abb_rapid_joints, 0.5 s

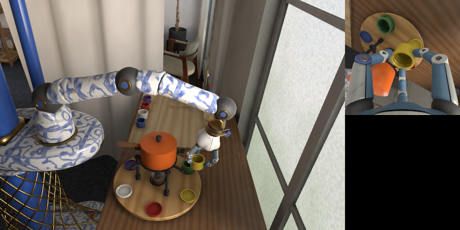R joints 6 65 -10 39 12 91 73, 636 -76 181, -23 10 -97, 7 -99 -12, 50, tips 0 -33 146, 28 17 146, -30 16 146. Torso joints 577. Base. Camera 549 -806 840, -2 84 -54, 100 6 5
MoveAbsJ [5.8,65.1,-10.1,39.1,12.2,90.8,72.6], vmax, fine, tool0;
g_MoveTo 50.2;
Set_thumb [0.0,-32.7,146.0];
Set_index [28.3,16.5,146.0];
Set_middle [-29.6,16.3,146.0];
Set_torso [577.0];
Set_base [0.0,0.0,0.0];

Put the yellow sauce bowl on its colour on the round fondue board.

MoveAbsJ [10.2,70.4,-10.4,45.0,13.4,79.6,70.8], vmax, fine, tool0;
g_MoveTo 35.6;
Set_thumb [0.0,-20.7,142.2];
Set_index [12.8,9.1,140.1];
Set_middle [-13.6,6.6,140.0];
Set_base [0.0,0.2,0.0];
